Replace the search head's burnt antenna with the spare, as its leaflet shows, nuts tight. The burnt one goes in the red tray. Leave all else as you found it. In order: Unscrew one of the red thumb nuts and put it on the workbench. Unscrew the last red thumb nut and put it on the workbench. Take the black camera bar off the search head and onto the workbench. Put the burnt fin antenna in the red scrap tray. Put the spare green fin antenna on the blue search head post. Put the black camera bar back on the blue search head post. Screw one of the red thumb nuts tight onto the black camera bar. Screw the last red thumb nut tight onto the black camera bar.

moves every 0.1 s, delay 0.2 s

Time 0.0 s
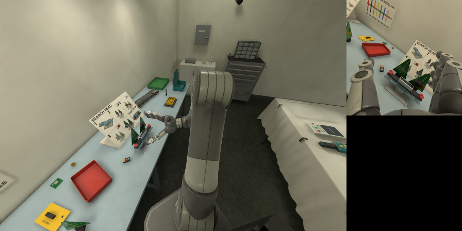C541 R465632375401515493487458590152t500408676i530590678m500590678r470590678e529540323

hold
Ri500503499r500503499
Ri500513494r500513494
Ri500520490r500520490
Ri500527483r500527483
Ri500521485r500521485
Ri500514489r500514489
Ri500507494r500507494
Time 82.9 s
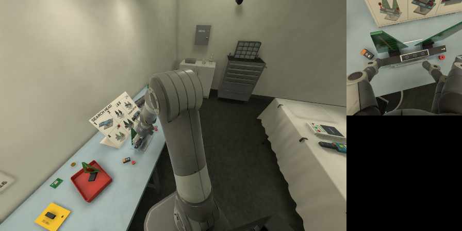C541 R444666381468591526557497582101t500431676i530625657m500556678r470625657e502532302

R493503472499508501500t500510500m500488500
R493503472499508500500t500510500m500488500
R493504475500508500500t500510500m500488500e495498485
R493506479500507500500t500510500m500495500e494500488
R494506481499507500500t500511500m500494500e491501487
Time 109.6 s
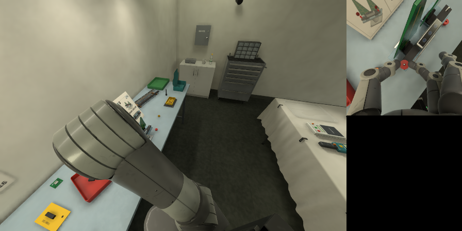C541 R436672371490591541595496532018t500478674i530595676m500519677r470596676e474539281

R503490499500499500500
R506480500500497500500
R514472506500490500500
R519475514500484500500m500480489
R518485521499484501500t500509496i500508497m500489494r500508496
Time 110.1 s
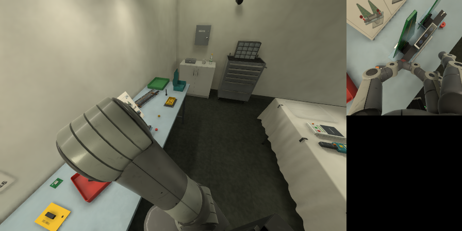C540 R439664373487590541592495540000t500486672i530595676m500503671r470595676e483534281

R514495523499487501500t500498501i500520489m500506503r500517491e518497522
R511499524500488500500t500490504i500522487m500518507r500521488e507501521
R510500524500488500500t500489504i500516489m500518507r500516489e506502521
R513500525500488501500t500487503i500512490m500517504r500512491e505503521
R514500526500487501500t500490501i500505495m500511501r500510492e503504522
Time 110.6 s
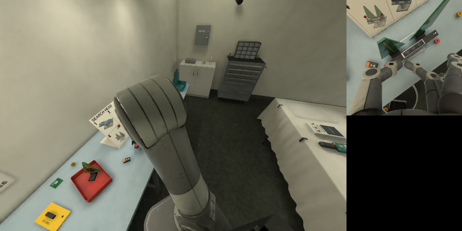C541 R447661386476591534577496564019t500478675i530618663m500520678r470617664e493532293

R513501527500486501500i500503497e501506523
R513501528500486501500t500498500i500503497m500501500e502507525
R516500532499484500500t500497500i500503497m500502500
R519500538499481500500
R521502543500479501500i500505496
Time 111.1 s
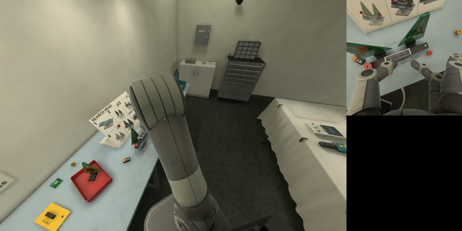C541 R454661400468591527559497581034t500470676i530616664m500527678r470623658e494536307

R522504547500477501500i500506495
R521508547499475500500i500505496
R517517541499476500500i500505496
R511527531500478501500i500505496
R503536520500479501500i500505496
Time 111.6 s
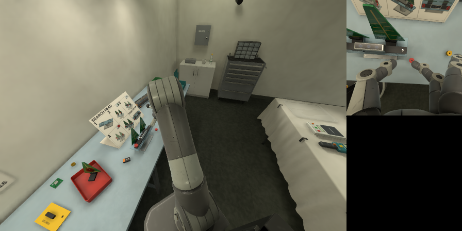C541 R465665424459591508517499598038t500468676i530620661m500529678r470623658e498551334

R498542512500482500500
R496538507500487500500
R496526503500491500500
R498512500i500502498
hold
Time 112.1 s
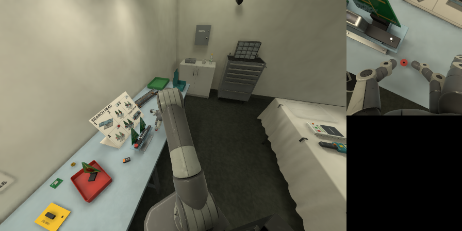C541 R464684431458591494486501599038t500468676i530623659m500529678r470623658e499569352

hold
Ri500503497
hold
R500500500
R500502500
R501510500
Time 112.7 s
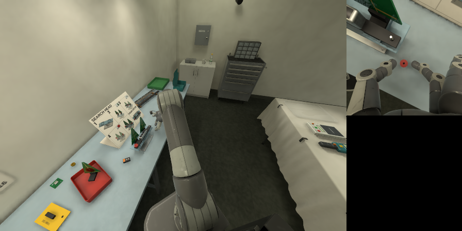C541 R464685431458591494486500599038t500468676i530622659m500529678r470623658e499569352

R501517500
R501518501
R500513500
R500506500
hold
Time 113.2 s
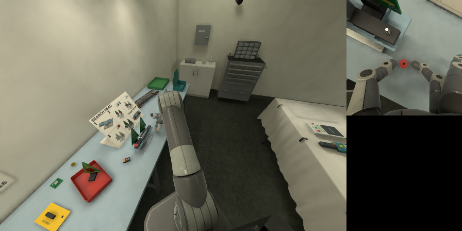C541 R464693431458591494486501599037t500468676i530622659m500529678r470623658e499573354

hold
Rt500506500i500502498m500494500
Rt500502500m500499500
Rt500505499i500501499m500494498r500500499
Rt500509497i500498501m500488496r500496503
Rt500512496i500494505m500483494r500493506
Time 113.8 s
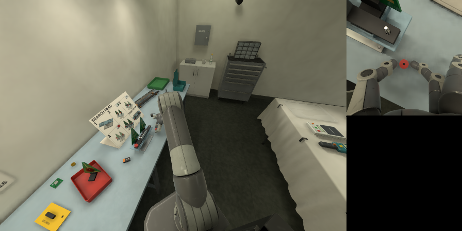C541 R464693431458591494486501599032t500471676i530621660m500526678r470623659e499573355

Rt500510497i500493506r500493505
Rt500506499i500494504m500493499r500494504
Rt500503500i500495504m500497500r500495504
Ri500495503r500492505
Rt500504499i500494504m500495498
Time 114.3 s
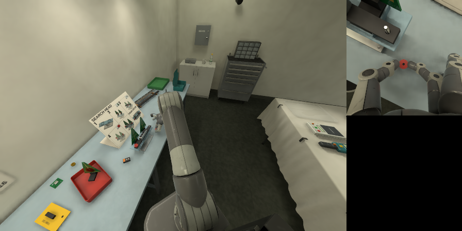C541 R464693431458591494486500599020t500476674i530611668m500519676r470612667e499573354

Rt500505499m500493498
Rt500507498i500496503m500491497r500494504
Rt500508498i500498501m500489497r500493504
R500498499t500507498i500500499m500491497r500494503
R499487499499498500500i500503498r500496502
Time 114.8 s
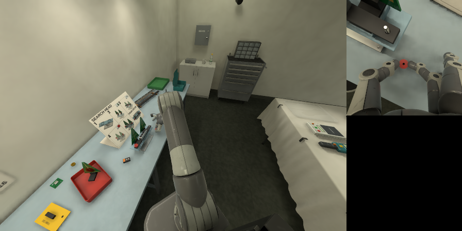C541 R464693431459591494486500599019t500476675i530605672m500519676r470608670e499573354

R499473499499496500500t500505499m500493498r500495503
R499458500500493501500m500494498r500495503
R496452496500489500500t500504499r500496502
R488456485499486500500m500495498
R481466477499486500500
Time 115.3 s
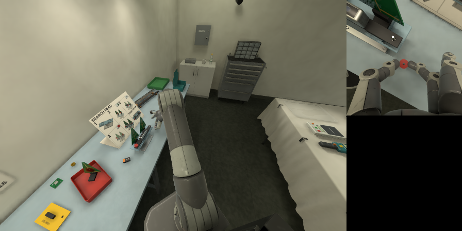C541 R464679430459591491478499598020t500476675i530605672m500519677r470600675e501566350

R483482479499488500500t500503499r500499500
R490495487499491500500t500504499i500503498
R496501494m500495499r500499500
R498500498t500502500i500504497m500497500r500501499
Rt500501500i500506496m500498500r500506497
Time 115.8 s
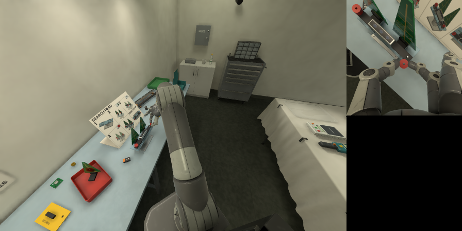C541 R457667421462591482458500591020t500476675i530606671m500519676r470597675e499561345

Ri500507495r500509495
Rt500502500i500508494m500496499r500509495
Rr500507496
R500500500
hold
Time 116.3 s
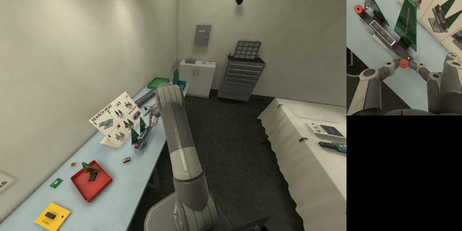C541 R457667421462591482458500591021t500476676i530611668m500520677r470606670e499561346

Rt500503499i500505496r500502499
hold
R498500501
R491501503
R486503504
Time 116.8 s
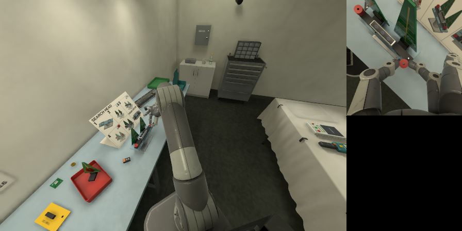C541 R457667421462591482458500591021t500476676i530611668m500520677r470610668e499562346

R489505503
R495506502e494505502
R499506501
R500507500501503500500
R501504499500512500500
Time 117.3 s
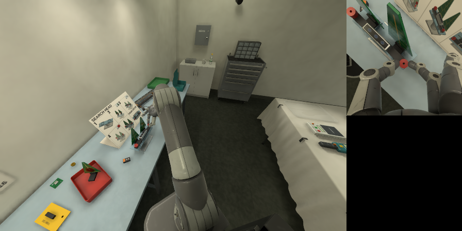C541 R452670423462591482458500591021t500476676i530611668m500520677r470610668e496565347

R502501499500521500500
R501501498501529500500
R501501497501534500500t500503499m500495498
R501500497500535500500t500504499r500498501
R500500498500531500500i500503497m500494498r500497502
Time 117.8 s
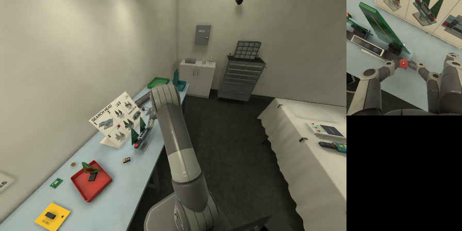C541 R452671422458591500501500600021t500476676i530611668m500520677r470610668e494556339

R500500499501517500500t500505499i500502498m500493498r500495503
Ri500501499r500494503
Rt500504499m500495498r500496502
Rt500503499i500506496m500497499r500500499
R500500500t500502499i500505497m500498499r500502499
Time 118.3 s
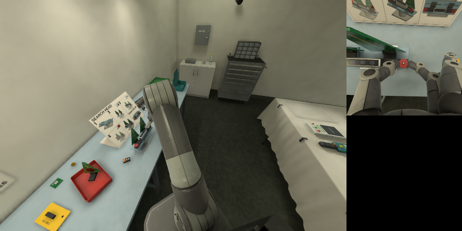C541 R453671422459590513529500596020t500476676i530608670m500519677r470604672e492551333

Rt500501500i500501499m500499500r500501500
R500500500500498500500t500499500i500497502m500501500
R504500500500494500500t500498500m500502500
R510500499499491500500t500502500i500514488m500501501r500517488
R516500499500489500500t500503499i500515488m500498500r500519486
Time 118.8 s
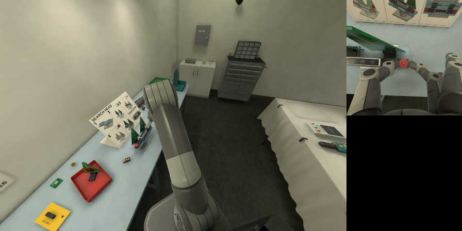C541 R454671422459591510523500597024t500474676i530609669m500521677r470606671e493552334

R515499501500490500500t500508498i500509493m500491497r500511492
R508500506t500501500i500506495m500501500r500507494
R497501509m500503501
R485501505
R477500501
